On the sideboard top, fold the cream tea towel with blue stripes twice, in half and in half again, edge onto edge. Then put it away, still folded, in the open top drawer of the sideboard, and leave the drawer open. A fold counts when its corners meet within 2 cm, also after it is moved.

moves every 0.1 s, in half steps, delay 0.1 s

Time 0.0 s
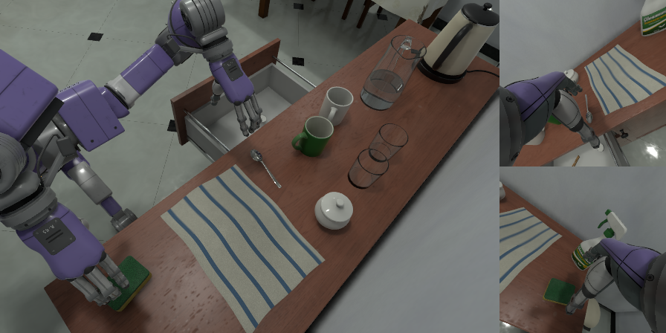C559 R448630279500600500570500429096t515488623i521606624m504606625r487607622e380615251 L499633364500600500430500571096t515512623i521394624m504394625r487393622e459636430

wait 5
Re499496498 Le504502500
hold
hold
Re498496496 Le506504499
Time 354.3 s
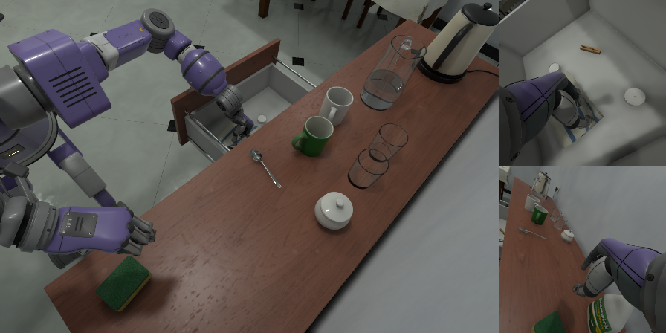C559 R460628288526597502596474508021t515522624i515573625m507543574r490540566e363598242 L508727413481593468431464437000t515474624i520465572m506456574r490459566e441639446

L503520494
L503516494e516496491
L503514496e514494492
L501514497e512496493
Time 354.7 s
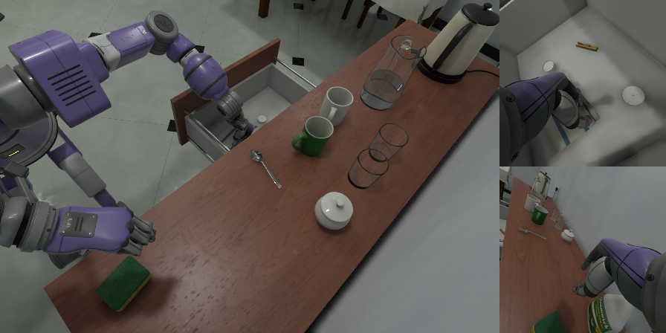C559 R460628288526597502596474508021t515522624i515573625m507543574r490540566e363597242 L509731412481593468431464437000t515474624i520465572m506456574r490459566e444639444

L502512499
L500508500
hold
hold
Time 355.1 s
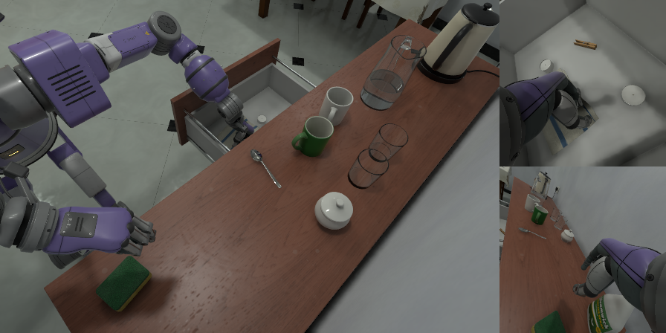C559 R460628288526597502596474508021t515522624i515573625m507543574r490540566e363598242 L509733412481593468431464437000t515474624i520465572m506456574r490459566e445639443

hold
L500492500
L498484501
L498478501
L498476501
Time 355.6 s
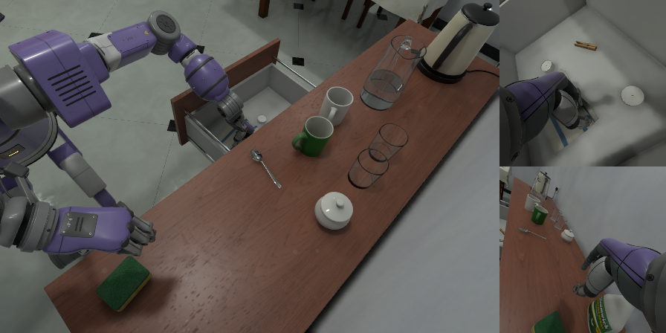C559 R460628288526597502596474508021t515522624i515573625m507543574r490540566e363598242 L509731412481593468431464437000t515474624i520465572m506456574r490459566e443639444

L499476498
L498476501
L494474506502500504500
L488472511503500505500
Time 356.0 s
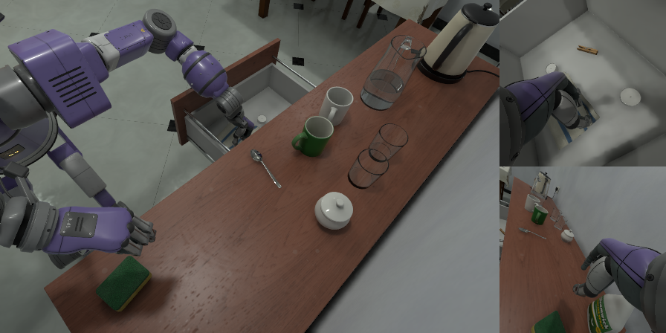C559 R460628288526597502596474508021t515522624i515573625m507543574r490540566e363598242 L509726412481593468431464437000t515474624i520465572m506456574r490459566e441639446

L481470515506500506500
L475470518507500508500
L474470519507500510500
L475474518506500511500
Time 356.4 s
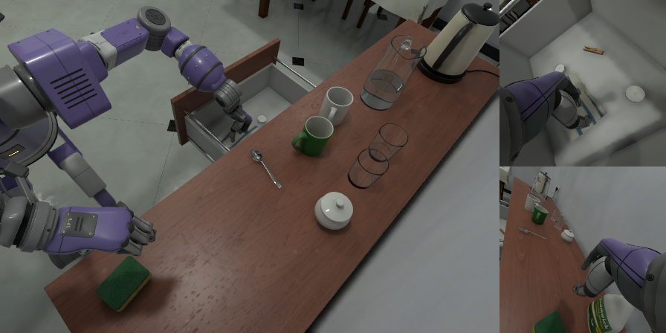C559 R460628288526597502596474508021t515522624i515573625m507543574r490540566e363598242 L504719415477593472433464436000t515474624i520465572m506456574r490459566e436638448

L486484512
L496494505
hold
hold
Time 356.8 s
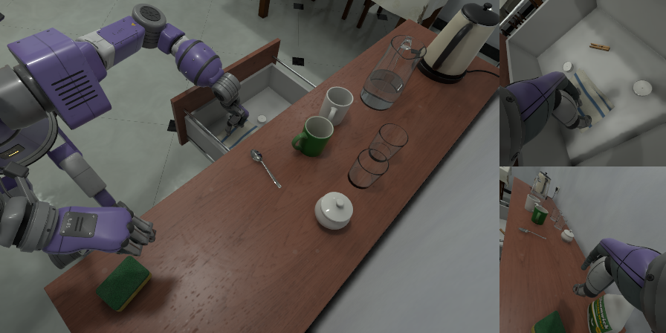C559 R460628288526597502596474508021t515522624i515573625m507543574r490540566e363598242 L502717417473593473434462435000t515474624i520465572m506456574r490459566e435638449

hold
L485514510507500508500
L470526521513500516500e512490496
L463532524514500517500e518484495
L465532523514500517500e515492494
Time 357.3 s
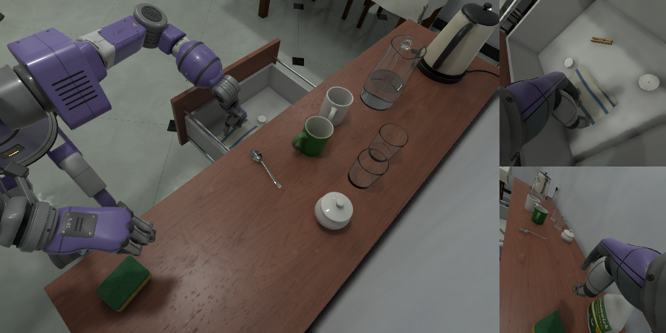C559 R460628288526597502596474508021t515522624i515573625m507543574r490540566e363597242 L496721421465592480437461432000t515474624i520465572m506456574r490459566e437636448

L468532520511500517500e519496492
L476530515509500513500e516498491
L485532510507500508500e516500491
L496526502e518500491
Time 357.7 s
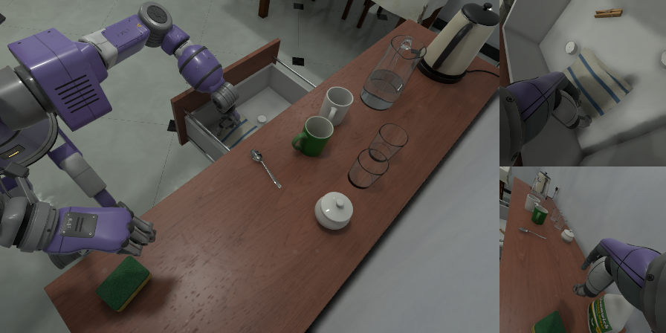C559 R460627288526597502596474508021t515522624i515573625m507543574r490540566e363597242 L491726424457589486441460430000t515474624i520465572m506456574r490459566e440635447

L498526501501500502500
L504518498
L505514497
L506512494
